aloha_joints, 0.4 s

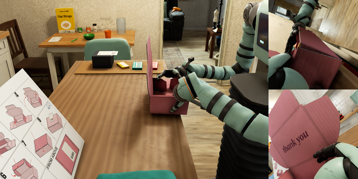R joints 2 12 -6 105 108 -48 18, 437 -89 936, 6 100 -1, 99 -5 12, 81, tips 15 -8 104, 18 89 104, 3 90 105. L joints 30 39 -28 108 95 -74 -42, 451 104 893, 36 -19 -91, 12 98 -15, 4, tips 14 -31 103, 18 -47 104, 4 -49 104. Torso joints 271. Base. Camera 565 925 1363, 3 -90 -42, -100 -2 -2
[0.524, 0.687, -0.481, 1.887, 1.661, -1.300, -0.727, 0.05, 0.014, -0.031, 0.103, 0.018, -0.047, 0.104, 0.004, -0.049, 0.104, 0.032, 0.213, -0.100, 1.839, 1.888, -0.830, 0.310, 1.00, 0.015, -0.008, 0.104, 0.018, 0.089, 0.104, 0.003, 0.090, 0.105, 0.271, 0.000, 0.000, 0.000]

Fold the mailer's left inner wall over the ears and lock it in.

[0.531, 0.688, -0.479, 1.888, 1.672, -1.300, -0.727, 0.00, 0.018, -0.062, 0.086, 0.017, -0.033, 0.097, 0.004, -0.040, 0.100, 0.034, 0.219, -0.105, 1.821, 1.892, -0.831, 0.334, 1.00, 0.012, -0.012, 0.103, 0.018, 0.089, 0.104, -0.007, 0.089, 0.105, 0.271, 0.000, 0.000, 0.000]
